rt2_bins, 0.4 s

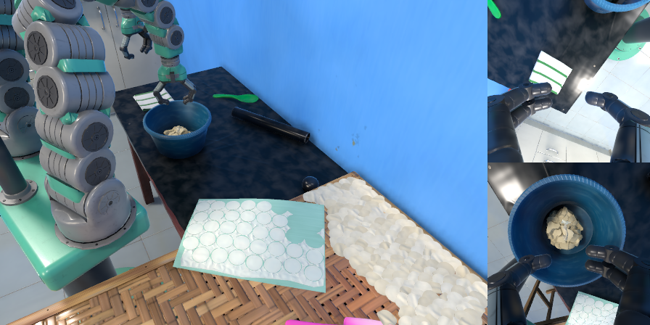R 492 47 177, 0 0 -100, 82 -57 0, 45, tips 0 -32 130, 12 30 130, -12 30 131. L 538 328 252, 1 0 -100, -98 -19 -1, 45, tips 0 31 130, 12 -30 131, -12 -30 131. Camera -96 -839 794, 55 52 -65, 69 -72 0

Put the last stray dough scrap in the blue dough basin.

0 160 116 179 128 128 128 164 128 128 128 128 128 128 128 128 128 128 128 128 128 128 128 164 128 128 128 128 128 128 128 128 128
